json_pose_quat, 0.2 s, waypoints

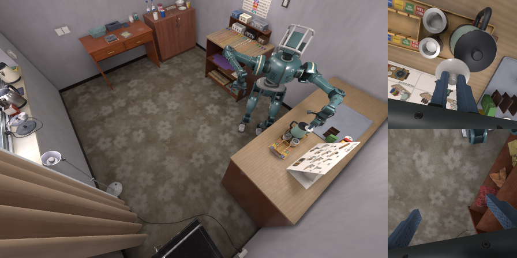R 325 -342 204, 0 0 -100, 0 100 0, 110. L 566 271 221, 0 1 -100, -85 52 1, 15. Base. Camera 1501 -378 1298, -51 -18 -84, -30 95 -3
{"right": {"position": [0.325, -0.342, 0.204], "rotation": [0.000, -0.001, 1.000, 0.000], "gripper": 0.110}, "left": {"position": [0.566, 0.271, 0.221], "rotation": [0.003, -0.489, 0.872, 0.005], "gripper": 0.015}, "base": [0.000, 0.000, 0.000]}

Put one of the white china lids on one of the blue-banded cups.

{"left": {"position": [0.601, 0.245, 0.193], "rotation": [0.007, -0.488, 0.873, 0.004], "gripper": 0.010}}
